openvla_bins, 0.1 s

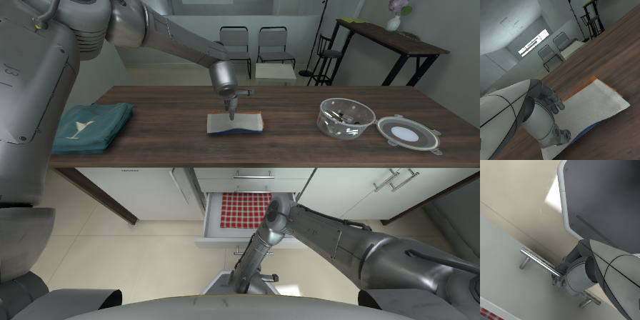R 72 472 822, 0 -51 86, 0 86 51, 0, tips 18 46 133, 25 56 136, 8 51 134, -11 57 130. L -33 -211 715, 0 58 81, 0 81 -58, 42, tips 14 -22 134, 25 -80 136, 7 -80 135, -11 -80 131. Base. Head 0 49. Camera 1379, 0 -66 -75

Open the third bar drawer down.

128 129 127 128 128 128 0 128 128 128 128 128 128 128 128 128 128 128 128 128 128 128 128 128 128 102 128 128 128 128 128 128 128 128 128 128 128 128 128 128 128 128 128
